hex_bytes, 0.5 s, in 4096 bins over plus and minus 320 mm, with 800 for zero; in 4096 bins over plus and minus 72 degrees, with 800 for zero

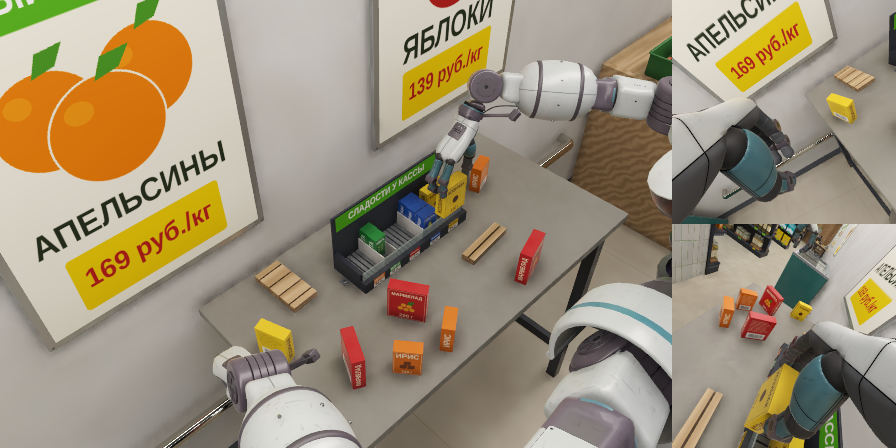R 243 1116 1265, -1 100 -1, -74 -1 -67, 77, tips 21 9 153, 34 106 155, 9 106 155. L -218 1065 625, 0 100 0, 66 0 -75, 20, tips 21 -38 153, 34 -78 154, 9 -79 155. Base. Camera 1338, -4 70 71, 100 5 0

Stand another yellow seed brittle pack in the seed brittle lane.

7DA73B9558008008007A78047FF7FA800800800800800800800800800800800800D51800800800800800800800800800800800800
